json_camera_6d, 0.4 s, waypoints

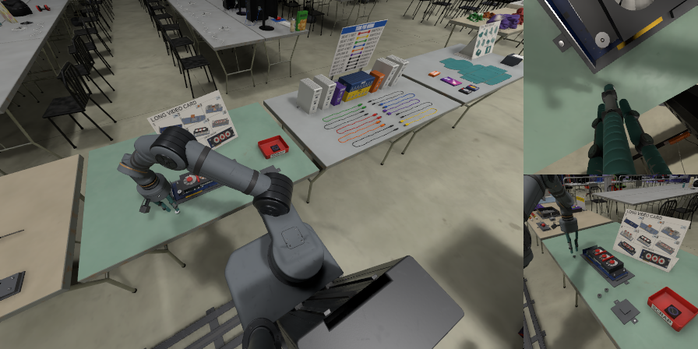R -411 150 806, 1 60 80, 80 -49 36, 28. Base. Camera 800, 0 -59 -81
{"arm": {"position": [-0.411, 0.150, 0.806], "rotation": [-0.603, -0.636, 0.482, 0.798, -0.486, 0.356], "gripper": 0.028}, "base": [0.000, 0.000, 0.000]}

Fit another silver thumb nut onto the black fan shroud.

{"arm": {"position": [-0.409, 0.177, 0.842], "rotation": [-0.602, -0.638, 0.480, 0.798, -0.487, 0.354], "gripper": 0.028}, "base": [0.000, 0.000, 0.000]}
